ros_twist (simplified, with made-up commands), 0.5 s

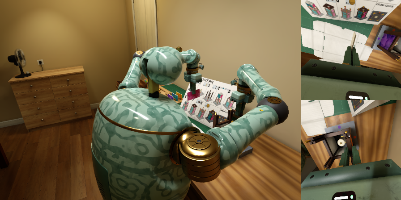R 585 -17 205, 0 8 -100, 100 -9 -1, 11. L 529 260 252, 7 -1 -100, -9 -100 0, 2. Base. Camera -218 -534 660, 45 80 -39, 86 -51 -6

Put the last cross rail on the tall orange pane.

right_twist: {linear: {x: 0.000, y: 0.004, z: -0.094}, angular: {x: -0.13, y: 0.01, z: 0.01}}
right_gripper: {position: 0.000}
left_twist: {linear: {x: 0.000, y: 0.000, z: 0.000}, angular: {x: 0.00, y: 0.00, z: 0.00}}
left_gripper: {position: 0.000}
cmd_vel: {linear: {x: 0.000, y: 0.000}, angular: {z: 0.000}}
